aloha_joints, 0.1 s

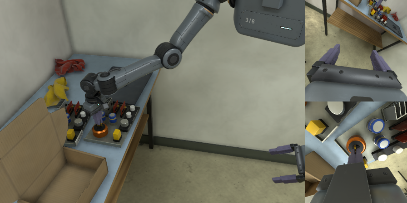R joints 37 13 24 46 41 -83 21, 541 -529 89, 0 0 -100, -100 -3 0, 4. L joints 15 70 -58 107 -20 17 -125, 380 209 153, 29 -80 -52, -83 -48 29, 94. Torso joints 599. Base. Camera 1125 301 921, -61 -52 -60, -63 78 -4
[0.263, 1.218, -1.007, 1.876, -0.341, 0.305, -2.175, 1.00, 0.647, 0.233, 0.414, 0.802, 0.710, -1.456, 0.367, 0.04, 0.599, 0.000, 0.000, 0.000]

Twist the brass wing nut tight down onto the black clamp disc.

[0.263, 1.217, -1.007, 1.877, -0.341, 0.303, -2.175, 1.00, 0.723, 0.223, 0.469, 0.705, 0.885, -1.374, 0.632, 0.00, 0.599, 0.000, 0.000, 0.000]
